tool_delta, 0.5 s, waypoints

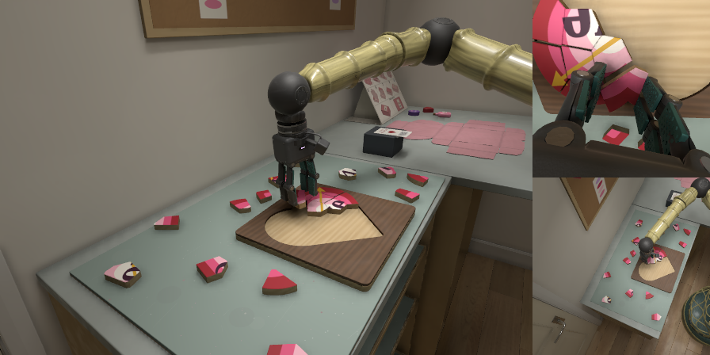R 63 342 697, 9 99 6, -82 11 -56, 49. Camera 417, -2 40 92, 100 4 0

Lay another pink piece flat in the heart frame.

R501500504500500499490
